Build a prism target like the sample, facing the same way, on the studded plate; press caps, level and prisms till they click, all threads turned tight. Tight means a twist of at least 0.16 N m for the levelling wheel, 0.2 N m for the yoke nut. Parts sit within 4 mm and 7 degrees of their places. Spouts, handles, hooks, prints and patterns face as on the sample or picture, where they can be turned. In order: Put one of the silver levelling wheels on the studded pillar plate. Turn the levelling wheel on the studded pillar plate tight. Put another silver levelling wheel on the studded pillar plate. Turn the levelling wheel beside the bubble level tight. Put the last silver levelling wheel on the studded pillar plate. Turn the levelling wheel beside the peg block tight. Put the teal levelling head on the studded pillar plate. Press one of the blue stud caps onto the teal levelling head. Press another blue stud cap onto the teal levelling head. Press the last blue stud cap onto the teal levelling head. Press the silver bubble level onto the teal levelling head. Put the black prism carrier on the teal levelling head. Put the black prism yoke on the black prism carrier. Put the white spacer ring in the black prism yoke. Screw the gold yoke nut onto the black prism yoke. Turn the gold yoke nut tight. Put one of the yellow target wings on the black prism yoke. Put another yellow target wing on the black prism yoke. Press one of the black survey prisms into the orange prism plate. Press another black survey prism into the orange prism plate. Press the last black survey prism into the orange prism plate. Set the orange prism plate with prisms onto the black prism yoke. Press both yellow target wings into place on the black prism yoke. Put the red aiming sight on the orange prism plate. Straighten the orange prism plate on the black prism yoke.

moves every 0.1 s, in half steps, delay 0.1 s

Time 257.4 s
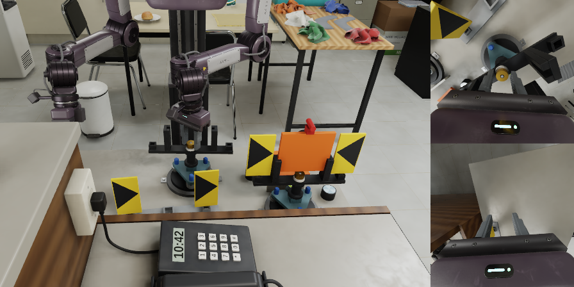C536 R402652446502594466495535594044e425596547 L487657463500600500420500559033e536599526

hold
L500498502498504500500
L500498502498524500500
L502500501500550500500
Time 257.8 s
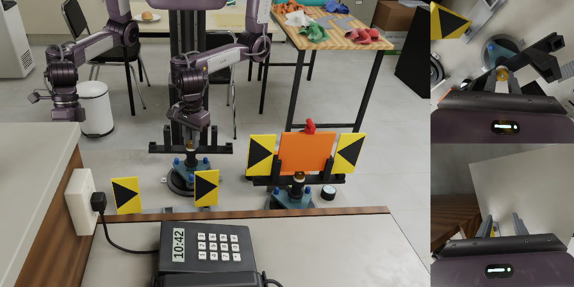C536 R402652446502594466495534594044e425596547 L487657463500600500420500560023e536599526

L502500501500578500500
L500500502500598500500
L500500502500604500500
L501500504500604502500
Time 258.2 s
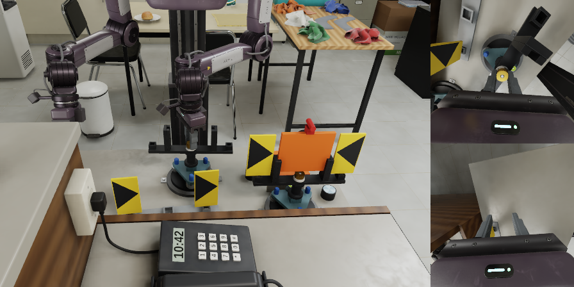C536 R402652446502594466495534594044e425596547 L487657463501600500465500594023e539599529

L501500504500604502500
L501500504500606502500
L501500504500606502500
L501500504502604500500
